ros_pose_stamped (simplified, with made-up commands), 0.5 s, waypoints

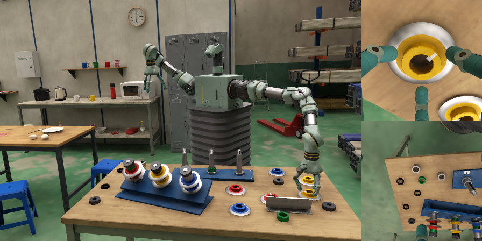R 372 -256 463, 0 0 -100, 0 100 0, 142, tips 0 -82 147, 71 41 147, -71 41 147. L 271 714 33, 0 0 -100, 34 -94 0, 65, tips 0 40 146, 35 -21 146, -35 -20 146. Base. Camera 1517 1171 647, -68 -70 -21, -71 70 -5
right_pose: {position: {x: 0.3725, y: -0.2557, z: 0.4629}, orientation: {x: -0.001, y: -1.000, z: 0.000, w: 0.000}}
right_gripper: {position: 0.1421}
right_thumb: {thumb_x: 0.0000, thumb_y: -0.0818, thumb_z: 0.1467}
right_index: {index_x: 0.0707, index_y: 0.0408, index_z: 0.1467}
right_middle: {middle_x: -0.0707, middle_y: 0.0408, middle_z: 0.1467}
left_pose: {position: {x: 0.2708, y: 0.7141, z: 0.0331}, orientation: {x: 0.985, y: 0.173, z: -0.001, w: 0.001}}
left_gripper: {position: 0.0653}
left_thumb: {thumb_x: 0.0000, thumb_y: 0.0405, thumb_z: 0.1459}
left_index: {index_x: 0.0352, index_y: -0.0205, index_z: 0.1463}
left_middle: {middle_x: -0.0353, middle_y: -0.0204, middle_z: 0.1462}
base: {forward: 0.0000, left: 0.0000, turn_left: 0.000}

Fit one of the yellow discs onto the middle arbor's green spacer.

right_pose: {position: {x: 0.3722, y: -0.2566, z: 0.4626}, orientation: {x: -0.001, y: -1.000, z: -0.001, w: 0.000}}
left_pose: {position: {x: 0.2708, y: 0.7141, z: 0.0211}, orientation: {x: 0.985, y: 0.173, z: -0.001, w: 0.001}}
left_gripper: {position: 0.0330}
left_thumb: {thumb_x: 0.0000, thumb_y: 0.0273, thumb_z: 0.1451}
left_index: {index_x: 0.0197, index_y: -0.0116, index_z: 0.1444}
left_middle: {middle_x: -0.0206, middle_y: -0.0114, middle_z: 0.1443}
base: {forward: -0.0004, left: 0.0004, turn_left: 0.000}
